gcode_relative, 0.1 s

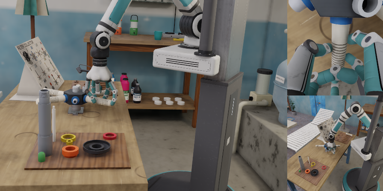R 313 398 66, 0 0 -100, -73 -69 0, 56, tips 0 -19 147, 41 -10 148, 17 20 148, -37 49 147, 20 7 93. Base. Camera -485 1527 482, 44 -85 -27, -88 -47 6

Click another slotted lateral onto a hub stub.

G91 G1 X0.0 Y0.0 Z0.0 A0.0 B0.0 C0.0 S73.0
M100 (thumb) 0.0 -8.2 -0.5
M100 (index) 3.0 -1.4 0.0
M100 (middle) 0.5 -1.0 -0.3
M100 (ring) -3.1 3.7 0.0
M100 (base) -0.2 0.1 0.1
